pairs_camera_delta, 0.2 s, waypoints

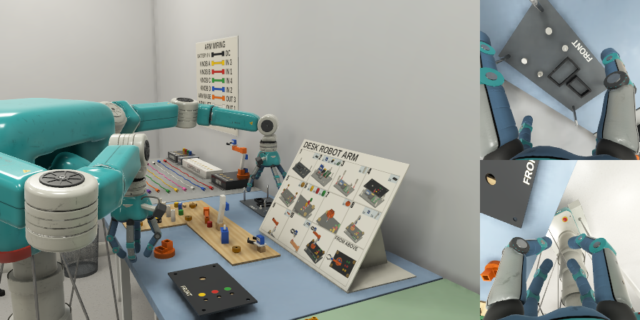R -217 191 937, 1 98 19, -100 2 -9, 34, tips 0 -24 123, 24 0 123, 0 24 123, -24 0 123. L 97 91 1554, 1 98 19, -93 8 -36, 126, tips 0 73 123, 96 0 108, 0 -73 123, -96 0 108. Base. Camera 450, -1 -98 -19

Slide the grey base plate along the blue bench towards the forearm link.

R: position x=+0 y=+0 z=+0 grip=-1 thumb thumb_x=+0 thumb_y=+0 thumb_z=+0 index index_x=+0 index_y=+0 index_z=+1 middle middle_x=+0 middle_y=+0 middle_z=+1 ring ring_x=+0 ring_y=+0 ring_z=+1 | L: position x=-2 y=+15 z=+0 thumb thumb_x=+0 thumb_y=+0 thumb_z=+0 index index_x=+0 index_y=+0 index_z=+0 ring ring_x=+0 ring_y=+0 ring_z=+0 | base forward=+0 left=+0 turn_left=+0.0
